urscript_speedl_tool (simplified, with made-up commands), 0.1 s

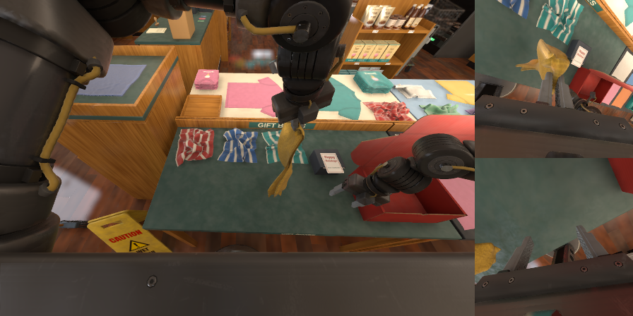R 392 560 218, -15 98 8, 87 18 -46, 76. L 160 289 317, 28 92 27, 92 -33 19, 7. Base. Head 0 54. Camera 1503, 0 81 58, 100 0 0

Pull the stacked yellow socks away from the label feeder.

right: speedl(in_tool([0.000, 0.000, 0.000, 0.00, 0.00, 0.00]), a=5)
right: rq_move(78)
left: speedl(in_tool([-0.003, 0.002, -0.004, 0.00, 0.00, 0.00]), a=5)
left: rq_move(241)
set_base([0.000, 0.000, 0.00])
set_head([0.00, 0.00])
